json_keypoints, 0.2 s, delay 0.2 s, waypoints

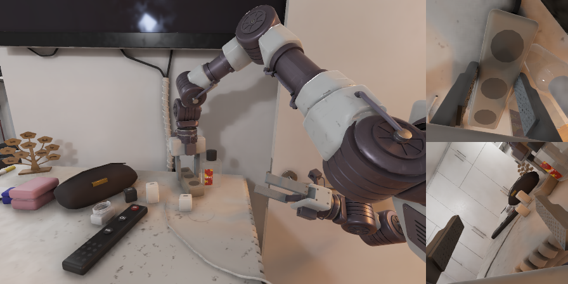R 270 315 84, 11 96 24, 78 7 -63, 104. L 426 539 21, 0 0 -100, 45 -89 0, 49. Camera -218 417 320, 96 6 -26, 7 -100 2
{"right": {"points": [257.0, 199.7, 54.7, 221.8, 310.8, 123.0, 317.9, 319.9, 45.2]}, "left": {"points": [425.9, 539.2, 141.2, 441.4, 507.8, 21.3, 410.2, 569.9, 21.1]}}

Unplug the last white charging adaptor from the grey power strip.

{"right": {"points": [256.8, 199.3, 55.2, 221.1, 310.7, 122.8, 317.3, 319.6, 45.1]}, "left": {"points": [423.2, 543.8, 143.4, 436.6, 517.0, 23.4, 409.7, 570.5, 23.4]}}
